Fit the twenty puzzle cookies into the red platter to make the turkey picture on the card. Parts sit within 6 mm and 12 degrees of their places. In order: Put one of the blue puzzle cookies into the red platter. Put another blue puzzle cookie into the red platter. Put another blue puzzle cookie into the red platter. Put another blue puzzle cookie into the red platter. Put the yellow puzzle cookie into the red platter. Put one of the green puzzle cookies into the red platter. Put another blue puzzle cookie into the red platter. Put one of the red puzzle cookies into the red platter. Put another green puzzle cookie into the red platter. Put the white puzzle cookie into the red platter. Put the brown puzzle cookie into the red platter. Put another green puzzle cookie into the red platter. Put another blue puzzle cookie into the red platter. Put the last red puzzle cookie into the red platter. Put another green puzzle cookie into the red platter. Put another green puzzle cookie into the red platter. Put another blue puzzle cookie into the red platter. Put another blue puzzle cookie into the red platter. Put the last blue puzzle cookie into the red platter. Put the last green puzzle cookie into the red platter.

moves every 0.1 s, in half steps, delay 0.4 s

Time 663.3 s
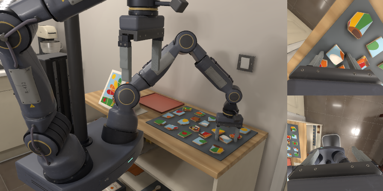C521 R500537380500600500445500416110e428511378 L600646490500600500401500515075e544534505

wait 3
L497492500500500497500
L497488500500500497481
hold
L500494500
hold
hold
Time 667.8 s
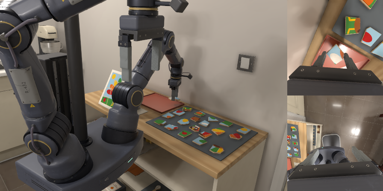C521 R500537380500600500445500416110e429511378 L551635601500600500464500407059e524536539

L486512523501492499500
L494504509
hold
hold
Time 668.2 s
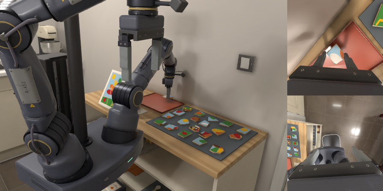C521 R500537380500600500445500416110e428511378 L543639617500600500485500401059e524547549

hold
hold
L497502497
L497506497499498501500
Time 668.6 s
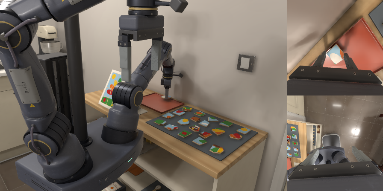C521 R500537380500600500445500416110e428511378 L542641621500600501488501401059e523550551

L497510497
L499512499
L499510499
L499504499499500499510
L499500499500500497506
hold
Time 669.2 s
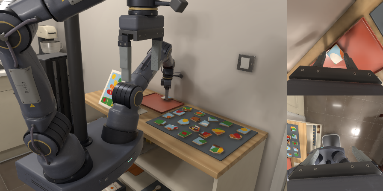C521 R500537380500600500445500416110e428511378 L541643620499600500489500401059e524550552

hold
hold
hold
hold
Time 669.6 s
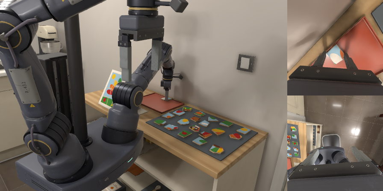C521 R500537380500600500445500416110e428511378 L542644620500600500489500401059e524551552

hold
L497486500
L500476497500500500510
L504474487501502501500
L511482474499504501500
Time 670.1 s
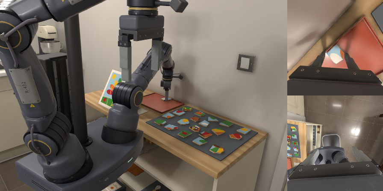C521 R500537380500600500445500416110e428511378 L542644620500600500489500401065e524551552

L521480456500508500500
L532478439500510500500
L546478419500514500500
L554484407500516500500
